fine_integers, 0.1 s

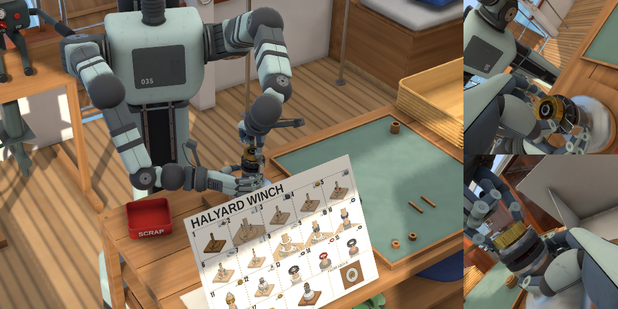R 497 184 121, -38 92 -7, 92 38 1, 45, tips 13 11 104, 18 68 105, 3 68 105, -11 69 102. L 498 189 188, 0 1 -100, 99 15 0, 21, tips 11 -17 104, 17 -65 105, 5 -37 58, -8 -34 52. Base. Camera 1838 -142 1172, -79 16 -59, 20 98 0
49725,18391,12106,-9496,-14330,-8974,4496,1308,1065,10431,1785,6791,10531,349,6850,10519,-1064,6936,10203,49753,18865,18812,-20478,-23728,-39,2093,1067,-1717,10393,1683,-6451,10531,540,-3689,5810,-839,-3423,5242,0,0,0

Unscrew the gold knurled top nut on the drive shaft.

49694,18403,12077,-9496,-14313,-8962,3036,1525,4867,9226,1673,4545,10036,321,5523,10214,-1003,6329,10193,49722,18608,18752,-14652,-27830,-5,599,1830,-5059,9145,1788,-2780,9033,540,-3688,5517,-840,-3421,5109,2,-4,-2
